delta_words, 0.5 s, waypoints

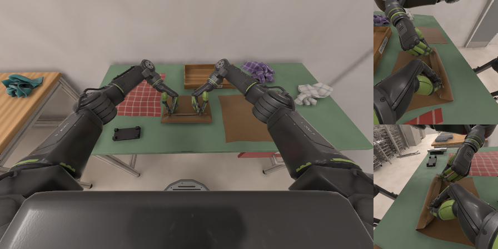R 63 493 386, 0 74 -67, -100 6 7, 0, tips 15 35 125, 22 48 125, 8 48 126, -12 47 122, -28 49 109. L -80 495 385, 0 74 -67, -100 -6 -8, 0, tips 13 -39 124, 21 -50 126, 5 -51 126, -13 -47 122, -28 -49 110. Base. Head 0 58. Camera 1388, 0 85 53, 100 0 0

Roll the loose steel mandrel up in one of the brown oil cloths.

R right 3 down 1 away 1 open 2t500498498i500513501m496515500r500515501l498519501 L left 3 down 1 away 1 open 1t502506499i500488501m499491499r499484501l498480501 B500500500 E500500
